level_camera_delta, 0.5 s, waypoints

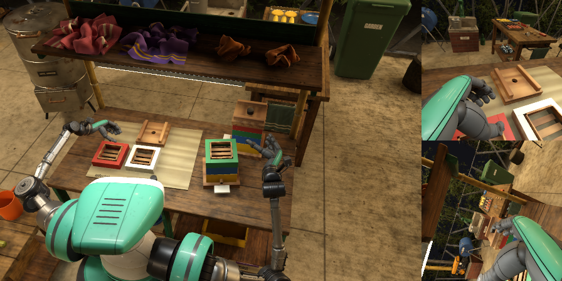R 176 867 812, -54 -10 83, 76 36 54, 96, tips 15 -12 123, 21 106 124, 4 106 125, -13 107 122, -28 104 102. L -464 1151 1106, 64 76 -10, -18 2 -98, 44, tips 15 -18 124, 21 -76 125, 4 -77 125, -12 -76 122, -27 -79 109. Base. Camera 1264, 0 73 68, 100 0 0

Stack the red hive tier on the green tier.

R500500500 L473529511499501501499t500500500i500500500m500500500r500500500l500500500 B500500500
